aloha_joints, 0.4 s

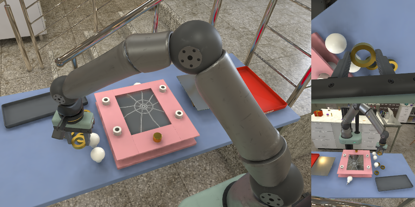R joints -37 39 13 92 -10 51 80, 433 403 962, -1 -1 -100, 46 89 -1, 47. Torso joints 560. Base. Camera -72 414 1626, 62 -34 -71, -41 -91 8
[-0.644, 0.674, 0.220, 1.600, -0.174, 0.896, 1.403, 0.43, 0.560, 0.000, 0.000, 0.000]

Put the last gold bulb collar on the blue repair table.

[-0.698, 0.786, 0.180, 1.578, -0.177, 0.793, 1.502, 0.34, 0.560, 0.000, 0.000, 0.000]
